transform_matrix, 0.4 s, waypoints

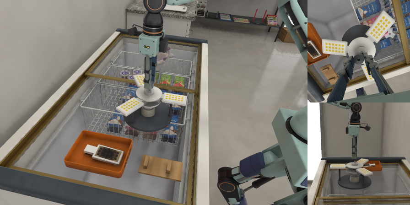R 581 -86 181, 0 0 -100, -14 -99 0, 31. Base. Camera 463 568 605, 12 -78 -62, -98 -19 6
matrix: 0.990 -0.140 0.000 0.581 -0.140 -0.990 0.001 -0.086 0.000 -0.001 -1.000 0.181; gripper: 0.031
base: 0.000 0.000 0.000

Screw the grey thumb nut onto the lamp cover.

matrix: 0.998 -0.062 0.000 0.583 -0.062 -0.998 -0.007 -0.100 0.000 0.007 -1.000 0.172; gripper: 0.021
